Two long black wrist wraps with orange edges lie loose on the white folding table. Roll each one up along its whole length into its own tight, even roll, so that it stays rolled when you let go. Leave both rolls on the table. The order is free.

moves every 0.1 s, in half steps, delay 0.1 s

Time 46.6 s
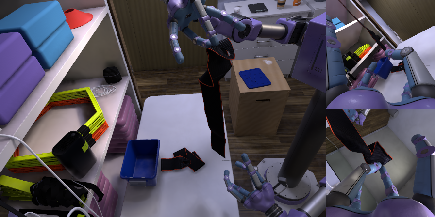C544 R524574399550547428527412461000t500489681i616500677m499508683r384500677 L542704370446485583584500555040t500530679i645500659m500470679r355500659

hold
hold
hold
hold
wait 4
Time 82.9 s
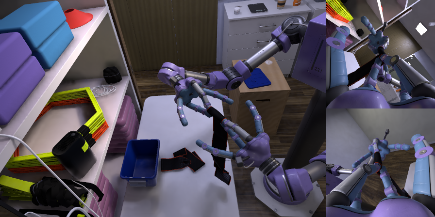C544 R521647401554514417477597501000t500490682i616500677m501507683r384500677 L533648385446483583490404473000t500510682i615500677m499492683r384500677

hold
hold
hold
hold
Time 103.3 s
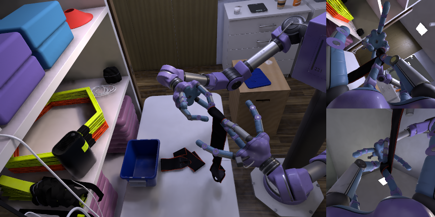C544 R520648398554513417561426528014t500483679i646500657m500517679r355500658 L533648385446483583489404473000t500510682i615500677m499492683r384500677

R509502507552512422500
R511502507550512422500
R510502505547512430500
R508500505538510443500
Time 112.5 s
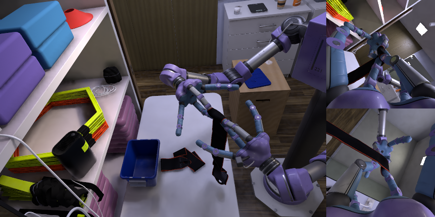C544 R523649401554513417486404476014t500483679i646500657m500516679r355500658 L533648385446483583489404473000t500510682i615500677m499492683r384500677

R498498500t500505500m500495500
R498494502
R498492502t500505500m500495500
R496494502t500505500m500494500
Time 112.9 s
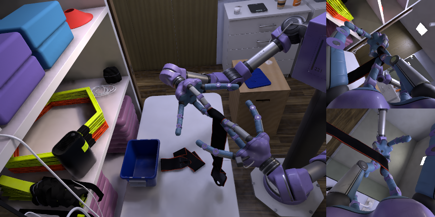C544 R523648401554513417486404476006t500487679i646500657m500513679r355500658 L533648385446483583489404473000t500510682i615500677m499492683r384500677

R496494502t500505500m500495500
Rt500505500m500494501
R498496500t500507499m500492500
Rt500509500m500491499
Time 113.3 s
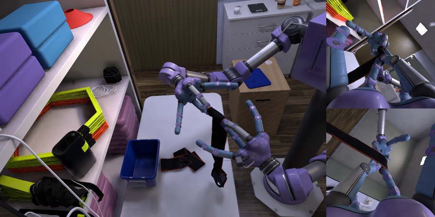C544 R522647401554513417486404476001t500490681i646500657m500510682r355500658 L533648385446483583489404473000t500510682i615500677m499492683r384500677

R500500500t500507497i499500501m500490496r500500499
Rt500511493i496500504m500483492r503500502
Rt500513491i493500506m500478489r507500506
Rt500513492i492500506r508500506
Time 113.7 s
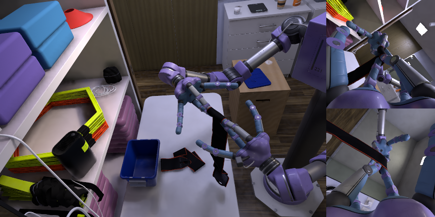C544 R522647401554513417486404476000t500490682i644500659m500509683r360500663 L533648385446483583489404473000t500510682i615500677m499492683r384500677

Ri492500506r506500505
Ri492500506r505500504
Ri492500505r502500501
Ri492500505r502500501
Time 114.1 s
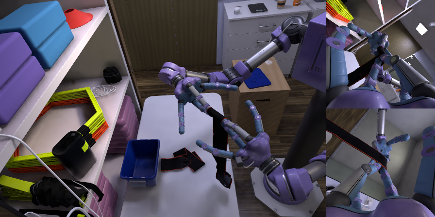C544 R522647401554513417486404476000t500489682i634500667m500508683r369500669 L533648385446483583489404473000t500510682i615500677m499492683r384500677

Ri492500505
Ri492500505r498500499
Ri491500505
Ri491500504
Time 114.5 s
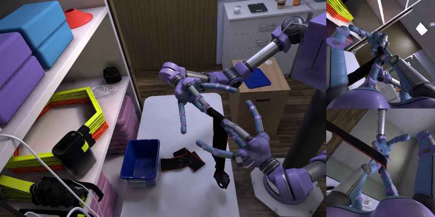C544 R522647401554513417486404476000t500489682i626500672m500508683r375500673 L533648385446483583489404473000t500510682i615500677m499492683r384500677

Ri493500504
hold
hold
hold
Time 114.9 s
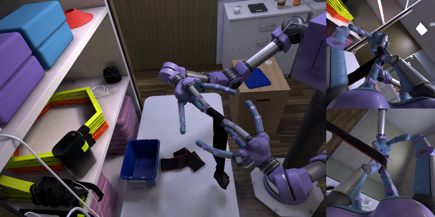C544 R522647401554513417486404476000t500489682i617500677m500508683r372500672 L533648385446483583489404473000t500510682i615500677m499492683r384500677

Ri499500500
hold
hold
hold
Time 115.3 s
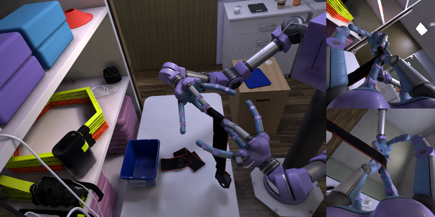C544 R522647401554513417486404476000t500489682i615500677m500508683r372500672 L533648385446483583489404473000t500510682i615500677m499492683r384500677

hold
hold
hold
hold
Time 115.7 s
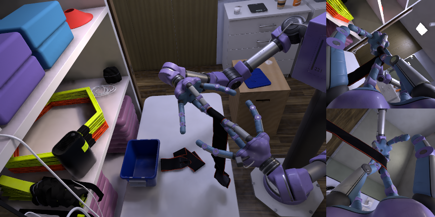C544 R522647401554513417486404476000t500489682i615500677m500508683r372500672 L533648385446483583489404473000t500510682i615500677m499492683r384500677

hold
hold
hold
hold
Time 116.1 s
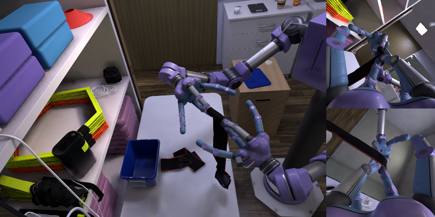C544 R522647401554513417486404476000t500489682i615500677m500508683r372500672 L533648385446483583489404473000t500510682i615500677m499492683r384500677

hold
hold
hold
hold
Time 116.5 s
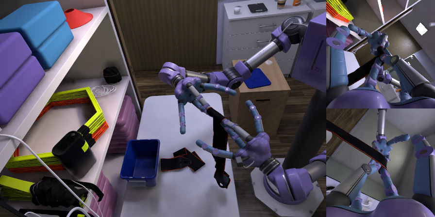C544 R522647401554513417486404476000t500489682i615500677m500508683r372500672 L533648385446483583489404473000t500510682i615500677m499492683r384500677

hold
hold
hold
hold
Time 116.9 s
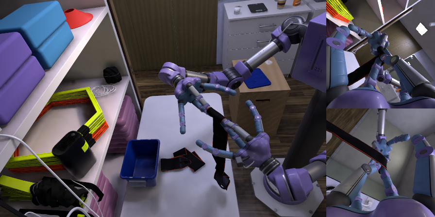C544 R522647401554513417486404476000t500489682i615500677m500508683r372500672 L533648385446483583489404473000t500510682i615500677m499492683r384500677

hold
hold
hold
hold
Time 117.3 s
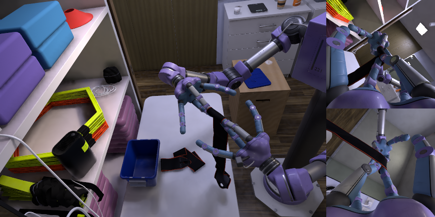C544 R522647401554513417486404476000t500489682i615500677m500508683r372500672 L533648385446483583489404473000t500510682i615500677m499492683r384500677

hold
hold
hold
hold
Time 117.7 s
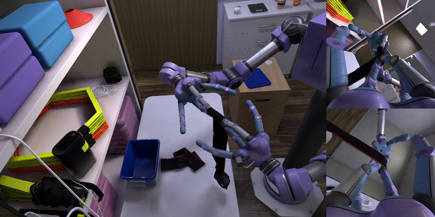C544 R522647401554513417486404476000t500489682i615500677m500508683r372500672 L533648385446483583489404473000t500510682i615500677m499492683r384500677

Lt500486492i502500500m501519490r499500500
L500502502t500492494i511500495m501512493r489500495
Lt500500497i518500490m501497499r478500488
Lt500503498i522500487m501495496r478500486
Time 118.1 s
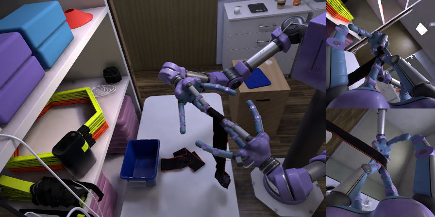C544 R522647401554513417486404476000t500489682i615500677m500508683r372500672 L533648385446483583489404473000t500511681i621500674m499492683r378500674

Lt500503498i519500487m501494496r480500485
Li514500490m500494496r489500491
Lm500496499r493500494
Lm500499500
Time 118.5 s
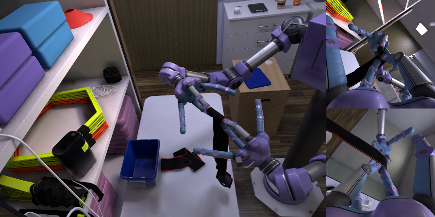C544 R522647401554513417486404476000t500489682i615500677m500508683r372500672 L533648385446483583489404473007t500513678i644500659m500487678r355500659

Lt500499500
Lt500496498i499500500m500505498r502500502
Lt500493496i496500504m500509495r507500506
Lt500494497i492500507m500509495
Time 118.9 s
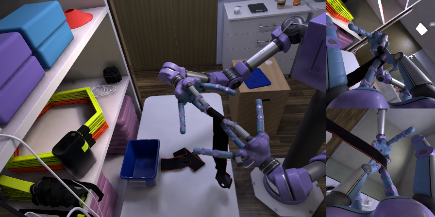C544 R522647401554513417486404476000t500489682i615500677m500508683r372500672 L533648385446483583489404473003t500511677i643500661m500488677r355500658

Li492500506r508500506
Li492500506m500506497r508500506
Li493500505r508500506
Lt500498499i492500505m500505498r508500505
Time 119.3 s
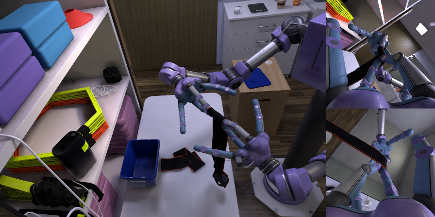C544 R522647401554513417486404476000t500489682i615500677m500508683r372500672 L533648385446483583489404473000t500509677i634500668m500489677r365500666

Lm500504498r508500505
Lt500498499r508500505
Lt500499500i497500501m500502499r508500504
Li499500500r504500502
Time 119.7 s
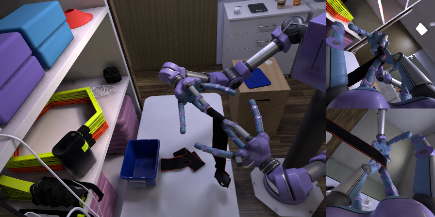C544 R522647401554513417486404476000t500489682i615500677m500508683r372500672 L533648385446483583489404473001t500510677i626500672m500489677r374500672

Lm500501499r499500499
Lt500500501i503500498m500501500r494500497
Li506500496m500500501r492500495
Lt500501500i508500495r491500494
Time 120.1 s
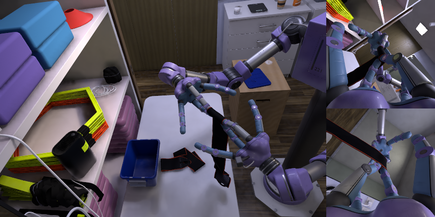C544 R522647401554513417486404476000t500489682i615500677m500508683r372500672 L533648385446483583489404473001t500510678i626500672m500489677r374500672

R500500500507502491500 L498502502i509500494r491500494
R502498502518504473500 L498504504i508500495r492500494
R504496502532508451500 L498502502494500502500t500500501i507500495r493500495
R504496504543510434500 L498500500483498507500i505500496r494500496
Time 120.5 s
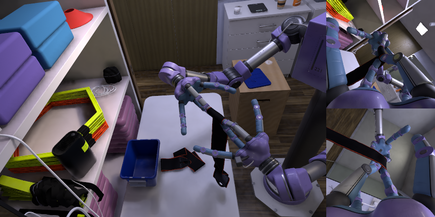C544 R522647401554513417473409468000t500489682i615500677m500508683r372500672 L533648385446483583489404474002t500510678i637500665m500489678r364500665

R506496504550512424500 L500498496473496510500i504500497m500499500r495500497
R504494502552512420500 L500496496469498510500i503500497r497500498
R504494500552512420500 L500494496469498512500i503500498r499500499
R502494500552512420500 L496498496465500519500t500503500i502500498m500498500r499500499
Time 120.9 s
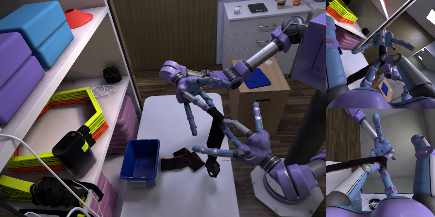C544 R523645402554514417429454446000t500489682i615500677m499508683r372500672 L533648385446495584497400492002t500510679i641500661m500488678r358500661

R502492500552514420500 L496500496460500525500t500507500i503500498m500495500r495500496
R500492500552514420500 L493500492449504540500t500509500i502500498m500493500r495500496
R500492500552514420500 L491498491438506557500i505500496m500494501r495500496
R498492498552512420500 L489494491439508567500
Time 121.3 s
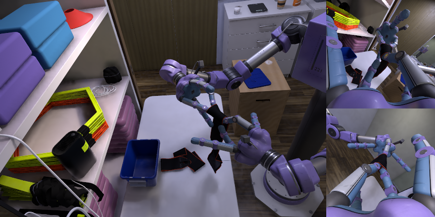C544 R524644402554513417417523450000t500489682i615500677m499508683r372500672 L532649384446509584522406525015t500517678i643500660m500483678r355500659

R498492496554512420500 L487492493446512573500i502500498
R498494496548512428500 L490492495448514574500
R498498498538510443500 L490488497448512578500
R498498498523506462500 L494484498448512580500
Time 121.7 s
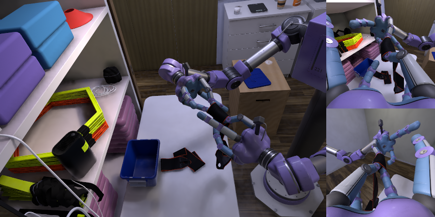C544 R523643401554514417442577475000t500489682i615500677m499508683r372500672 L529647382446514583567447553019t500519679i646500658m500481679r354500658

R498500498511504481500 L496484498446514582500
L498484500444514583500
L500484504444514583500
L502484506444514583500
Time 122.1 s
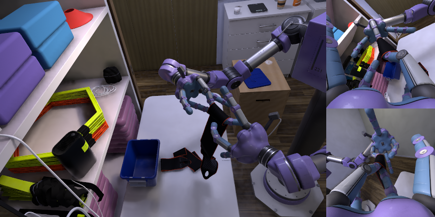C544 R523643401554513417452586483000t500489682i615500677m499508683r372500672 L528644382446514583584518552019t500519679i646500658m500481679r354500658

L504486506444514583500
L509486507444514583500
R500498500502500500500 L511488509446514584500
L511492509452514576500
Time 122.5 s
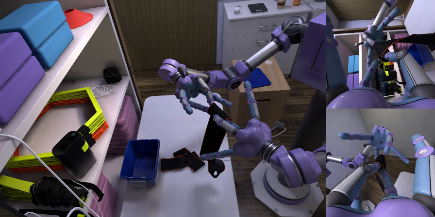C544 R523643401554513417452586483000t500489682i615500677m499508683r372500672 L530641384446514583556579523019t500519679i646500658m500481679r354500658

R500500500 L509496507461510559500
L506498504473506538500
L502500502487504517500
hold
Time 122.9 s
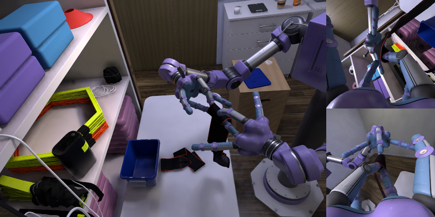C544 R523643401554514417452586483000t500489682i615500677m499508683r372500672 L531640385446514583522597498019t500519679i646500658m500481679r354500658

hold
hold
hold
hold
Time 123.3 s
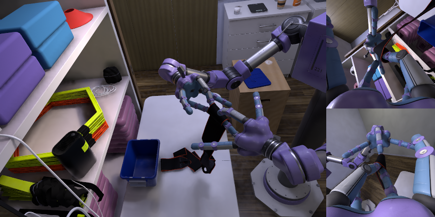C544 R523643401554514417452586483000t500489682i615500677m499508683r372500672 L531640385446514583522598497019t500519679i646500658m500481679r354500658

hold
hold
hold
hold
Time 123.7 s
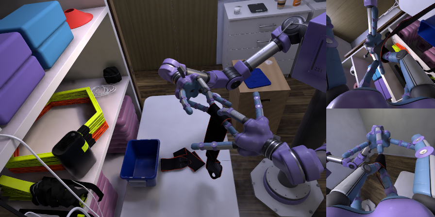C544 R523643401554514417452586483000t500489682i615500677m499508683r372500672 L531640385446514583522598497019t500519679i646500658m500481679r354500658

hold
hold
hold
hold
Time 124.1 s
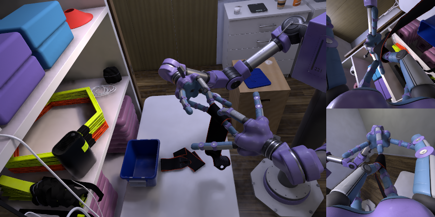C544 R523643401554514417452586483000t500489682i615500677m499508683r372500672 L531640385446514583522598497019t500519679i646500658m500481679r354500658

hold
hold
hold
hold
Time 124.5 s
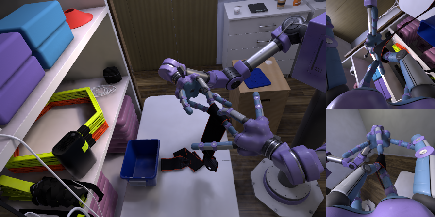C544 R523643401554514417452586483000t500489682i615500677m499508683r372500672 L531640385446514583522598497019t500519679i646500658m500481679r354500658

hold
hold
hold
hold
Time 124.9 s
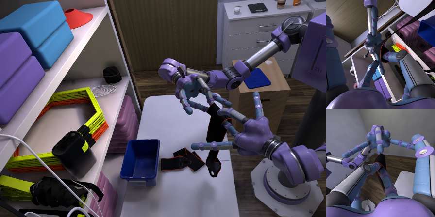C544 R523643401554514417452586483000t500489682i615500677m499508683r372500672 L531640385446514583522598497019t500519679i646500658m500481679r354500658

hold
hold
hold
hold
